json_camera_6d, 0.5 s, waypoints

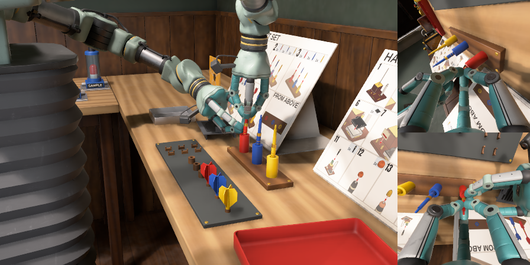R 115 -49 970, -4 92 40, 12 -39 91, 1, tips 0 -8 146, 7 4 146, -8 5 147. L 101 -16 1000, 58 59 -57, -22 78 58, 0, tips 0 8 146, 7 -3 147, -7 -3 146. Base. Camera 1164, -1 -95 -32
{"right": {"position": [0.115, -0.049, 0.970], "rotation": [-0.991, -0.091, 0.096, 0.125, -0.392, 0.911], "gripper": 0.001, "thumb": [0.000, -0.008, 0.146], "index": [0.007, 0.004, 0.146], "middle": [-0.008, 0.005, 0.147]}, "left": {"position": [0.101, -0.016, 1.000], "rotation": [-0.788, 0.211, -0.579, -0.219, 0.782, 0.583], "gripper": 0.000, "thumb": [0.000, 0.008, 0.146], "index": [0.007, -0.003, 0.147], "middle": [-0.007, -0.003, 0.146]}, "base": [0.000, 0.000, 0.000]}

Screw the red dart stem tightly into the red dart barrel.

{"right": {"position": [0.115, -0.049, 0.970], "rotation": [-0.962, -0.150, 0.227, 0.267, -0.373, 0.889], "gripper": 0.011, "thumb": [0.000, -0.013, 0.147], "index": [0.012, 0.007, 0.147], "middle": [-0.012, 0.008, 0.146]}, "left": {"position": [0.101, -0.016, 1.000], "rotation": [-0.793, 0.205, -0.573, -0.219, 0.782, 0.584], "gripper": 0.001, "thumb": [0.000, 0.003, 0.145], "index": [0.001, 0.000, 0.144], "middle": [-0.003, -0.002, 0.144]}, "base": [0.000, 0.000, 0.000]}
